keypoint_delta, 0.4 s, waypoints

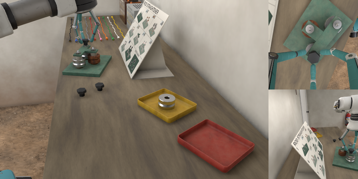R -234 353 1200, 0 100 0, -100 0 3, 43, tips 0 -28 199, 24 14 200, -24 14 199. Base. Camera 465, 0 46 89, 100 0 0

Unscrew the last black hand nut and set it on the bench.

R500499501477501464522501532t500507500i496497500m504498500 B500500500
